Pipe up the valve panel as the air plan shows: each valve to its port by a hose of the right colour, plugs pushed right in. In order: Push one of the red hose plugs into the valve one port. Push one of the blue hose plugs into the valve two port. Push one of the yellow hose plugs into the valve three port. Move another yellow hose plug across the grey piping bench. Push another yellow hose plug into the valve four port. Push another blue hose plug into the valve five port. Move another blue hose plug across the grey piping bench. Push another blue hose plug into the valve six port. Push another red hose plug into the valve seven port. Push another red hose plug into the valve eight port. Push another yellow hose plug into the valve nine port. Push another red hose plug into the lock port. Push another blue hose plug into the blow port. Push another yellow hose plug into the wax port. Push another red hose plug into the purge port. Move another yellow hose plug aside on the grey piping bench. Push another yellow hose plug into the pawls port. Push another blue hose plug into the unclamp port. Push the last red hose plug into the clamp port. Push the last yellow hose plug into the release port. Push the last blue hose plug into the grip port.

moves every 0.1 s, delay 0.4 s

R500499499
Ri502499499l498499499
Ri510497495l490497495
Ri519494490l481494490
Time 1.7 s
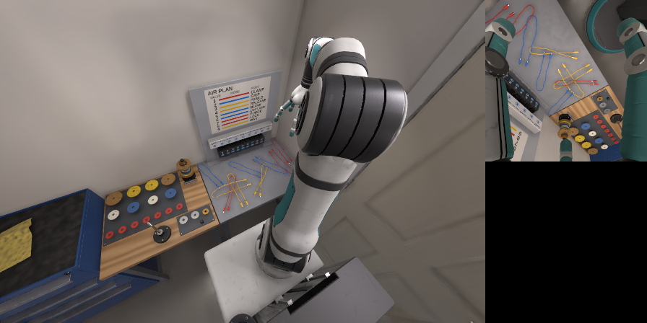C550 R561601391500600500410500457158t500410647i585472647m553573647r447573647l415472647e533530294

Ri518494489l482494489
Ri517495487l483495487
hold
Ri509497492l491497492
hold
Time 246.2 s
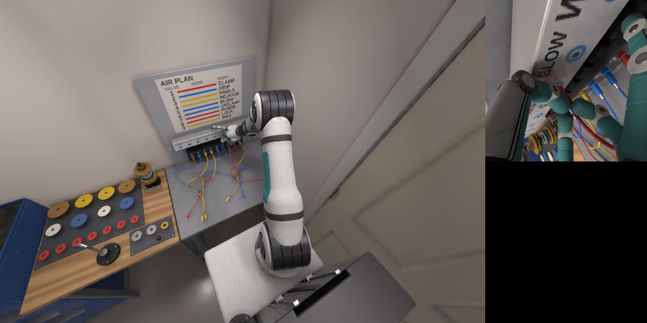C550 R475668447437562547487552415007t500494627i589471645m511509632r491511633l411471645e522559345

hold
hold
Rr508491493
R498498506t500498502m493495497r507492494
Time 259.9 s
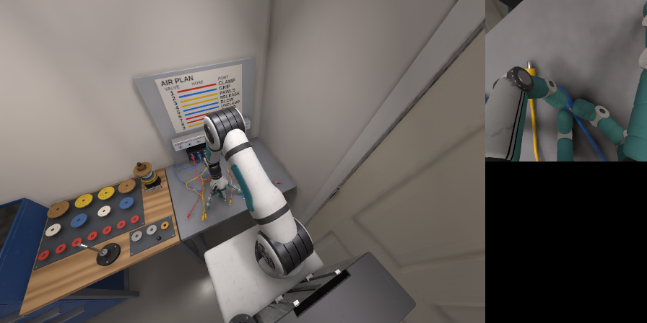C550 R475717364518591464459540582012t500488630i603467637m510511632r490511632l398467639e490571343

R502490500i497501502
R502488500i497501502l502501501
R501485500i497501502l504501502
R500482500i497501502
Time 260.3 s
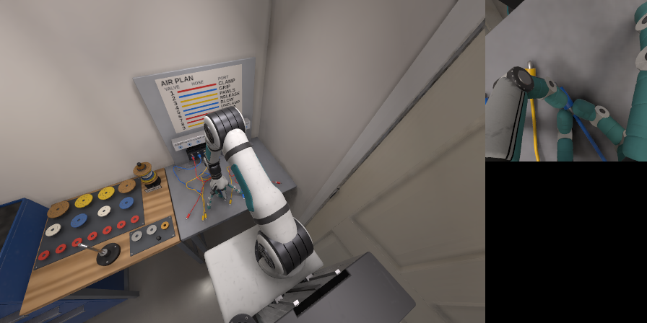C550 R475715364518591464459540582012t500488630i599468639m510511632r490511632l401468640e490570342

R501481499l504501502
R502483499
R502490500
R501496500
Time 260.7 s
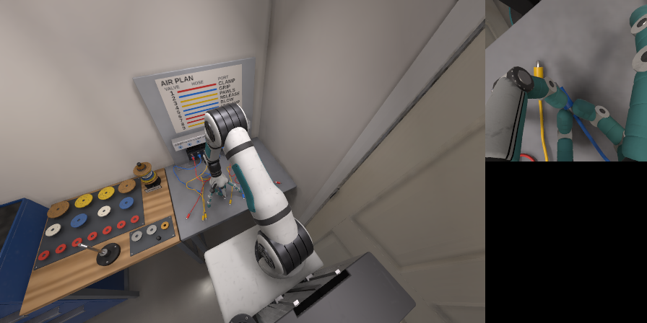C550 R475710364518592464459540582012t500488630i595469641m510511632r490511632l404469641e491567340

hold
hold
R503495503502498500500t500501500i499500501m496499498r503498498
R506489507505495501500t500502499i498501501m496498497r504497497l502501501
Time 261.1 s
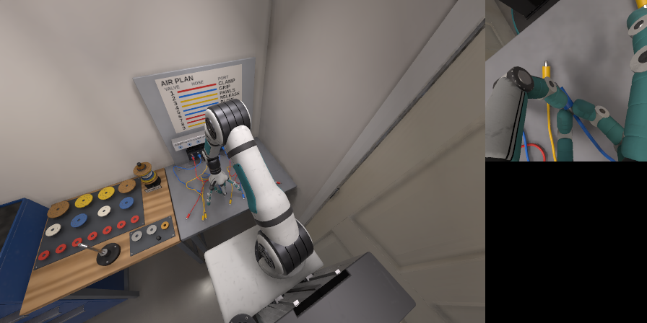C550 R475704364518592464459540582012t500488630i594469642m510511632r490511632l406469643e493563338

R509483512508489503500i497501502l503501502
R511479516511484503500i497501502l503501502
R512477519514478503500i497501501
R512477520515474503500l502501501
R511478519515472503500
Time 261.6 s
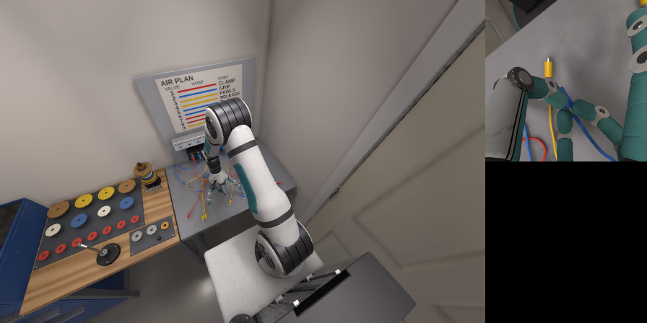C550 R476702366519593468456537581011t500489630i593470643m510510632r490511632l407470643e494560336

R510480519515470502500
R510481520514470502500
R510483520513470502500
R510484520512469502500
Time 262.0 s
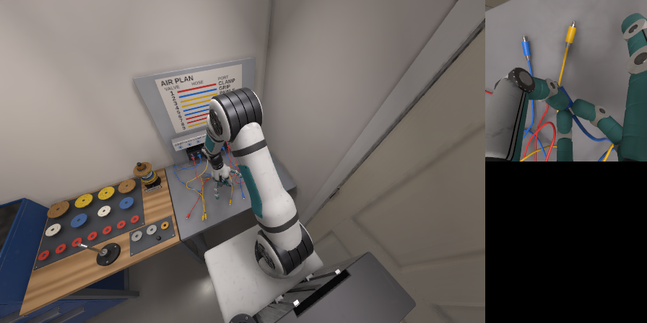C550 R481692376520598497426517565010t500490629i589471645m510510632r490511632l410471645e501547325

R509485521512469502500
R508486523511470502500
R508487523510471501500
R508489521509474501500
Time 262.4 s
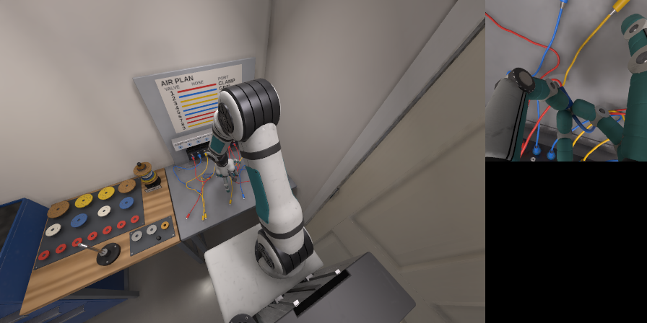C550 R485684386512596525404505526010t500490629i589471645m510510632r490511632l411471645e507541318

R506491518508477501500
R505491519509478500500
R506491522511477499500
R506491524513475499500
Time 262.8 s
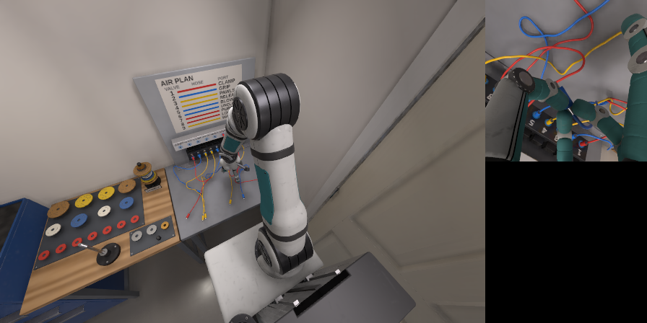C550 R488679397494591542402503481010t500490629i589471645m510510632r490511632l411471645e514539316

R506491526514473498500
R506492528515472498500
R506493530515472499500
R506493531514473499500
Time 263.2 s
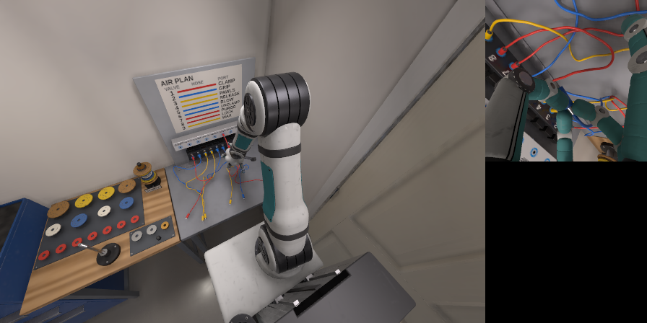C550 R489676405481585549413508452010t500490629i589471645m510510632r490511632l411471645e517539318

R505494533514474499500
R503495533514475499500
R501495533513478498500
R499496531512482498500
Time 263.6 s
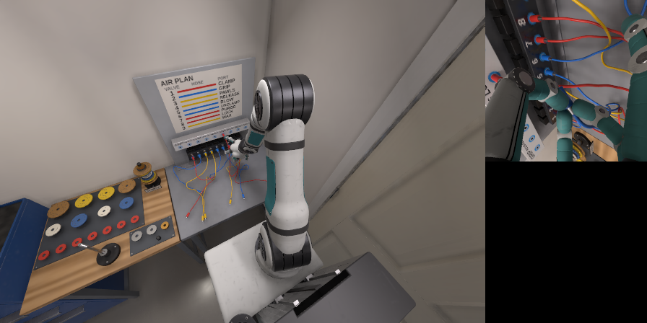C550 R491672419458573554445527421010t500490629i589471645m510510632r490511632l411471645e524544328

R497497526509486499500
R496498520506491500500
R496498513
R497499507
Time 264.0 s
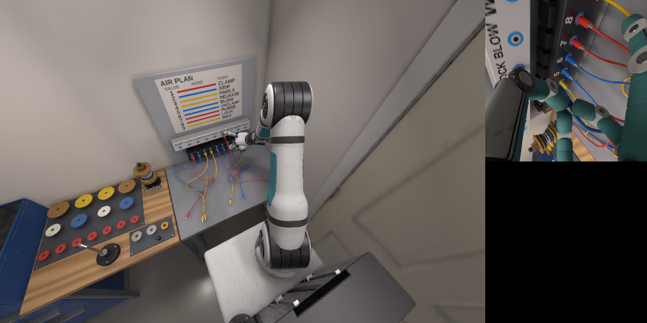C550 R491670434442565549478545414010t500490629i589471645m510510632r490511632l411471645e528553339

hold
R500499500
hold
hold
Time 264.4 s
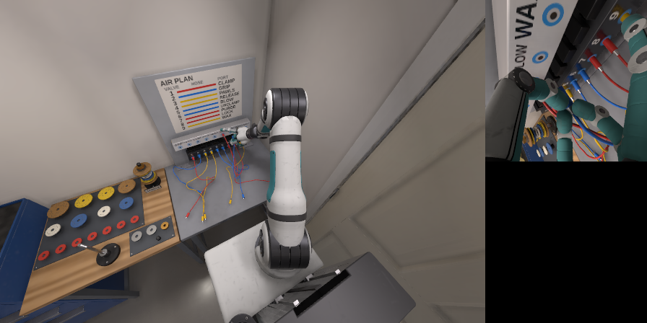C550 R489670442436562546488551415010t500490629i589471645m510510632r490511632l411471645e529557343

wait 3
R500498498
hold
R500499499
hold
hold
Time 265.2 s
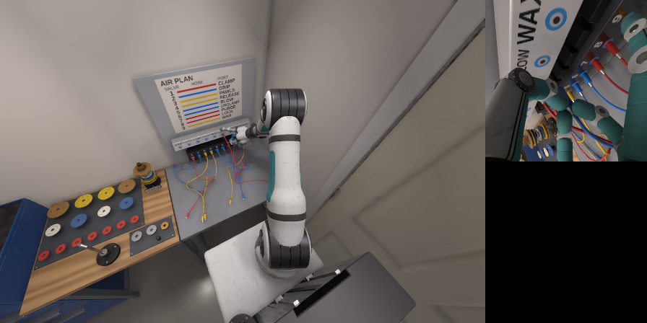C550 R489670443437561547487551415010t500490629i589471645m510510632r490511632l411471645e529557343

R500499502500501499500
R498499507500502498500
R497499509500502498500
R497499509500502498500
R497499508
R497499506500501499500
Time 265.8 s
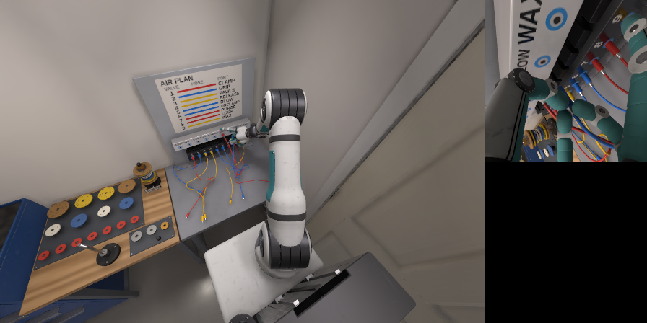C550 R489670444438562547487551415010t500490629i589471645m510510632r490511632l411471645e528558343

R498499505
R498498505
R499497504
R502496503
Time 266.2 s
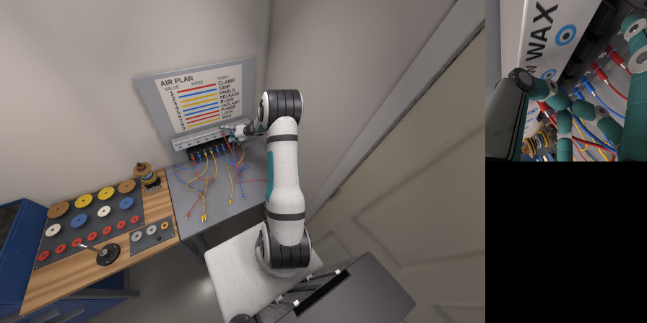C550 R487670448440564549486552415010t500490629i589471645m510510632r490511632l411471645e527559344

R503495503
R504495504
Rt500501500m495498497
Rr504496497
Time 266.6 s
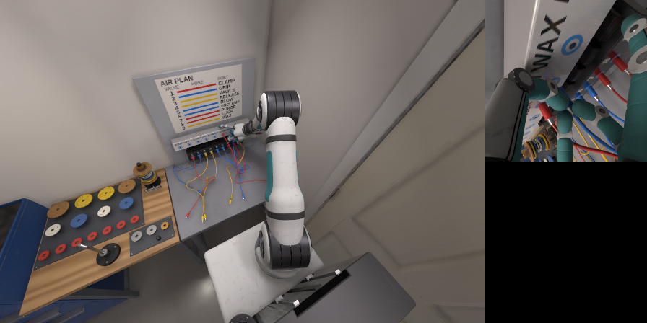C550 R487669450441564549486551415010t500490629i589471645m510510632r490511632l411471645e527560345

R501498502
hold
Rm495497498
R500498501
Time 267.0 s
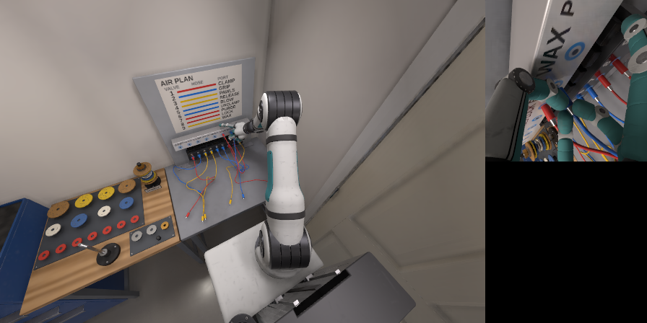C550 R488669451441564549486551415010t500491629i589471645m510510632r490512632l411471645e527560345

hold
hold
hold
hold
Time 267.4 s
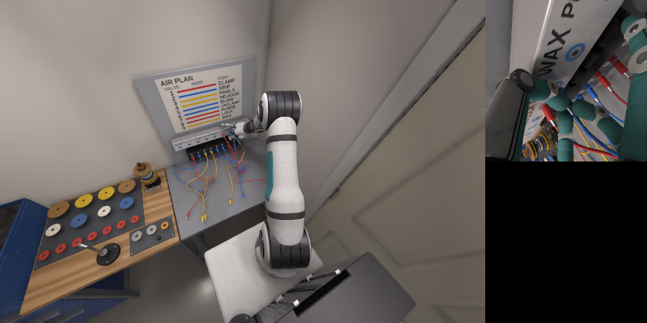C550 R488668452441564549486551415010t500491629i589471645m510510632r490512632l411471645e527560345

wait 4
Rt500501499m495497496r505495496
R500498502t500503498m493495495r506493495
R499498504t500503498
R498498505
R497498507r507493495
R497498508t500501500
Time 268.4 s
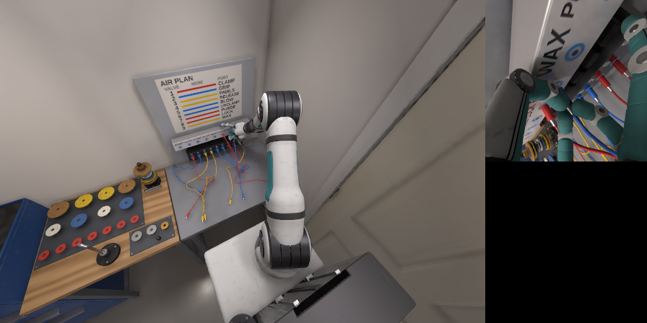C550 R488668451441564549486551415009t500492629i589471645m510509632r490512632l411471645e527560345

R497498508m493495495
R496498509t500500501
hold
Rr507492494
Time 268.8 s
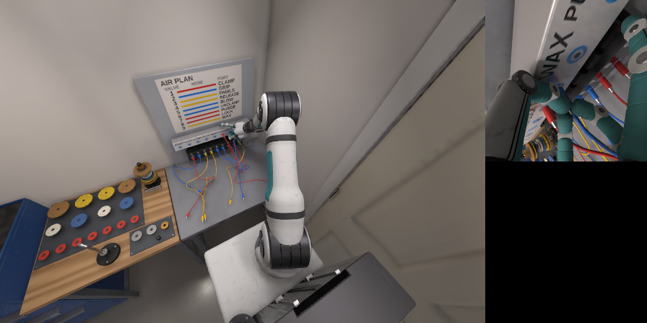C550 R487668453441564548486551415007t500494627i589471645m510509631r490512632l411471645e527561346

Rm492494495
hold
R497498508m492495496r506492495
R499498504t500497502m493496497r505493496
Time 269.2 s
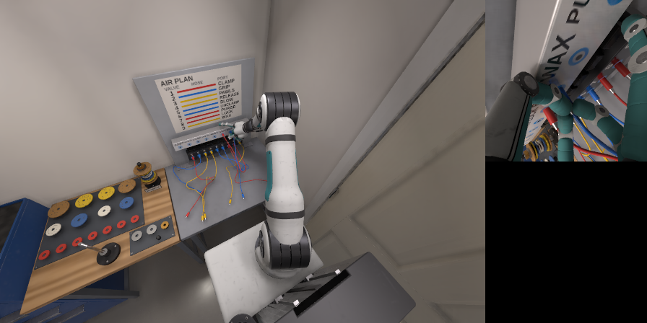C550 R487668454441564549486551415006t500496626i589471645m511509631r491512632l411471645e526561347

R501498500t500496503m494497498r505494497
R502499498r504495497
R502499496
R503498494t500498502m495499498
R504498493i502499500l499499499
R504498493i503499499r504498498l498499499
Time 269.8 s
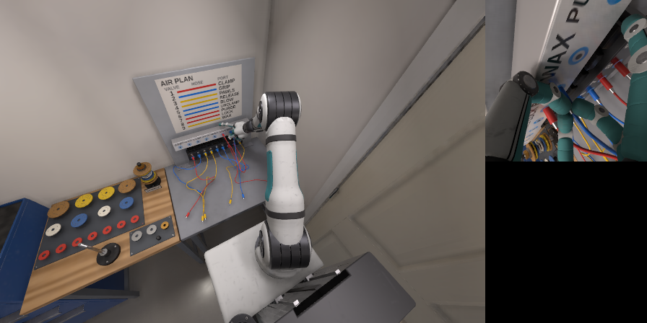C550 R488668452441564549486552415007t500494628i589471645m510508632r490511633l411471645e527560346

R504498494i503499499l496499498
Ri503499498l496499498
Ri503499498m497500499l496499498
Ri503499498
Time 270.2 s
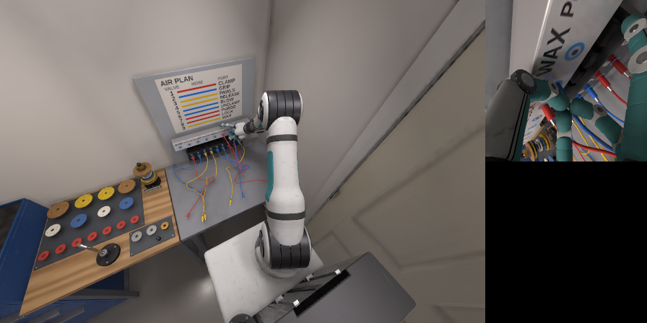C550 R489668450441564549486552416006t500491630i591470644m509508632r491509633l410471645e527559344

Rt500499502i519494486m499501501r502500500l481494486
R501499498t500502502m497498501r505498500
Rt500503502m496498501r505497500
Rt500504501m495496501r505496500
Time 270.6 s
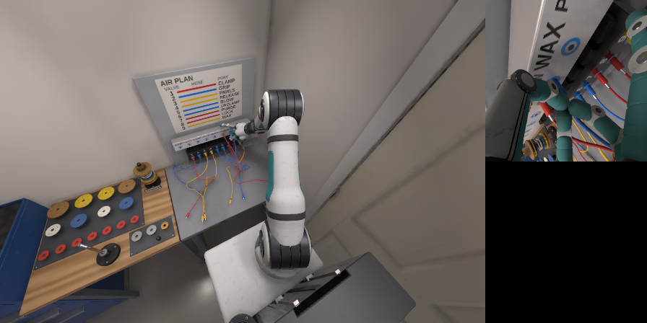C550 R489668449441564549486552416004t500491630i594469643m507507632r491508632l406470643e528558344

Rt500505501m494495501r507495501
Rt500505500m494495499r503500498
Rm496498498r505498497
Rt500504496i500500501m494495496r507495496l501500501
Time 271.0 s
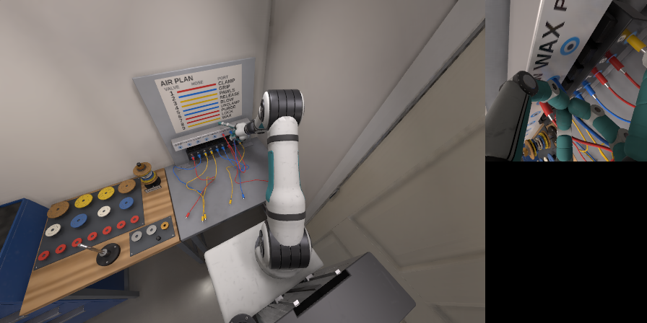C550 R489668449441564549486552415002t500493632i611464631m507506634r492507634l389464631e528558344

Rt500504495i497501503r508493496l504501504
R500499499t500502496i497501503m495495496r507495496
R501498499t500494498i499500501m500503496r502502496l501500501
R503497496t500485499i502499498m505512496r495511497l498499498
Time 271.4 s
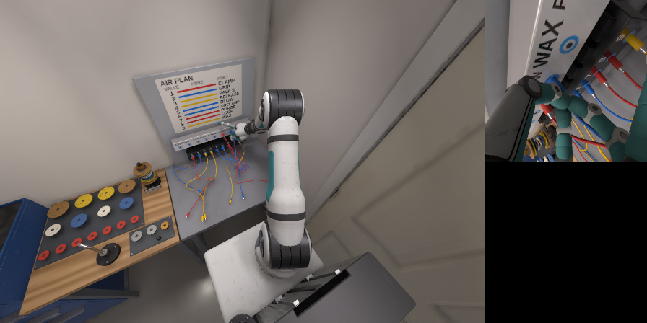C550 R489668449441564549486552415000t500495635i612464629m506506637r492507637l388464629e527558344

R506496491t500483500m508515499r492516500l496499497
R509494486t500487500m507513499r493512498
R511492483m504507499r496506498
R511493477498503501500
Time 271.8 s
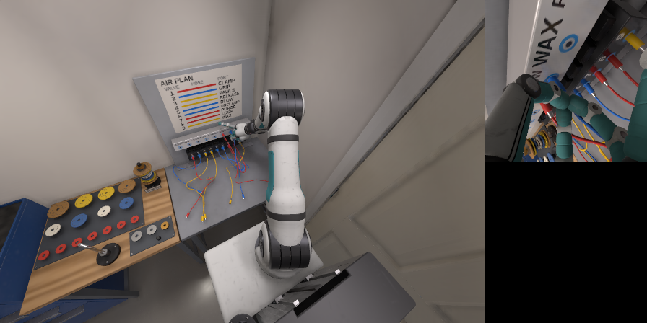C550 R490668449441564549486552415002t500491633i611464631m507506635r493507635l390464632e528558343

R511495470494512503500m501501500
R507497464490520505500
R500502460486526507500l498499498
R496507460484530507500
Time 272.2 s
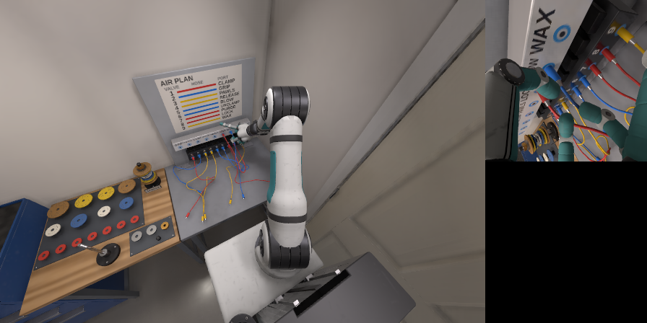C550 R494666442441564549485551415032t500476633i612463629m514520633r486520633l388464630e530552338

R494510463483532507500
R494510466483533507500
R495511469482533507500
R496510472483531507500
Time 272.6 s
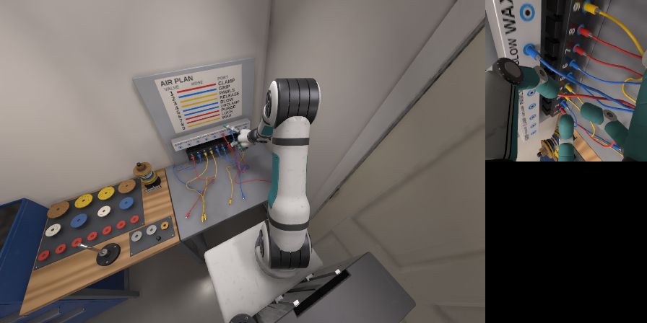C550 R495666427453568556453534419033t500475633i612463629m514520633r486520632l388464630e526543326

R497508478486526506500
R498508481489522505500
R498509481489524504500
R497510478488529504500
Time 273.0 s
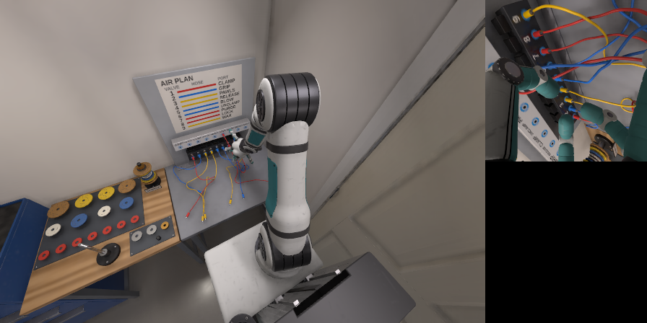C550 R493671412473579555415508448034t500475633i612463629m514520633r486520632l387463629e521539318

R497511476488532504500
R497513476489534503500
R497514476488536503500
R498514476487537503500
